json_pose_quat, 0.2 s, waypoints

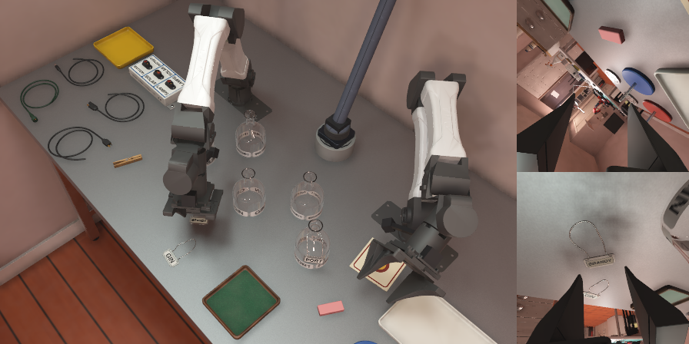R 394 -55 831, 26 23 -94, -66 75 0, 60. L 272 346 906, 89 4 -44, -31 78 -54, 75. Camera 729 522 1819, -41 -46 -79, -74 67 0
{"right": {"position": [0.394, -0.055, 0.831], "rotation": [0.165, -0.349, 0.920, 0.063], "gripper": 0.060}, "left": {"position": [0.272, 0.346, 0.906], "rotation": [0.503, -0.290, 0.799, -0.156], "gripper": 0.075}}

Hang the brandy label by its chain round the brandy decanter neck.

{"right": {"position": [0.394, -0.055, 0.813], "rotation": [0.165, -0.350, 0.920, 0.065]}, "left": {"position": [0.272, 0.346, 0.907], "rotation": [0.504, -0.289, 0.799, -0.156]}}
